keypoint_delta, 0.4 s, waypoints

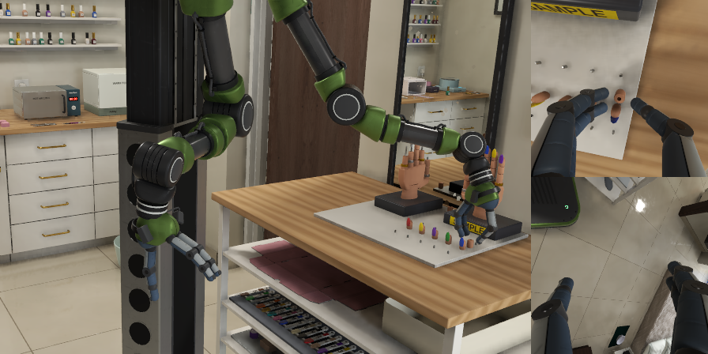R -140 535 1143, 46 87 -19, 80 -50 -33, 126, tips 0 -75 146, 12 74 147, -12 74 147. L 579 589 1626, -8 99 9, 62 12 -77, 31, tips 0 24 146, 12 -23 147, -12 -24 147. Base. Camera 637, 1 27 96, 100 -4 0

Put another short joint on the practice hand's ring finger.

R500500500 L500515500492498513512502488t500492500i500510500m500508500 B500500500
